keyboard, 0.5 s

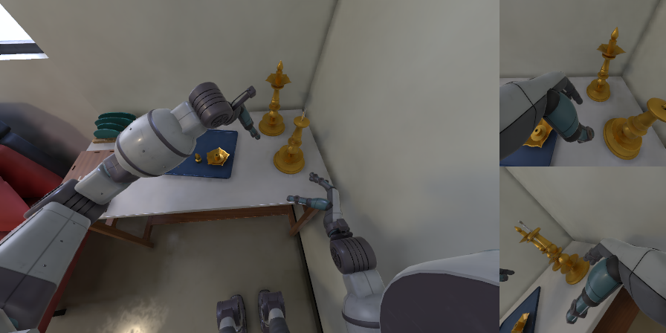R 201 560 290, -66 35 66, 72 8 68, 119, tips 21 -14 152, 30 130 154, 6 130 155. L 12 439 481, 54 84 6, 25 -10 -96, 42, tips 21 -14 154, 21 -99 155, 9 -54 93. Camera 650, 0 82 57, 100 0 0

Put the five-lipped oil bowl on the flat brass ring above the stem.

L> a95 f60 s10 i3 q13 j1 x1 middle -1 0 0
